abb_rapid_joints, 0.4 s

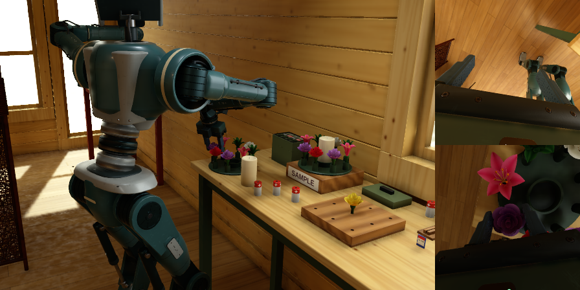R joints 78 10 -103 94 -122 74 -98, 448 35 69, 30 4 -95, 17 -98 1, 52. L joints -13 108 17 105 108 -88 20, 381 439 296, 0 0 -100, 0 -100 0, 110. Torso joints 416. Base. Camera -777 -1066 595, 71 63 -30, 67 -75 1
T_ROB_R: MoveAbsJ [77.9,9.8,-102.8,94.1,-121.6,73.7,-98.1], vmax, fine, tool0;
T_ROB_R: g_MoveTo 51.9;
T_ROB_L: MoveAbsJ [-13.2,108.4,16.8,105.0,108.1,-88.1,19.6], vmax, fine, tool0;
T_ROB_L: g_MoveTo 110.0;
Set_torso [416.4];
Set_base [0.0,0.0,0.0];

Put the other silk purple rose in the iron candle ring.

T_ROB_R: MoveAbsJ [77.8,9.8,-102.9,94.1,-121.7,73.6,-98.1], vmax, fine, tool0;
T_ROB_R: g_MoveTo 64.9;
Set_base [0.0,-0.1,0.0];
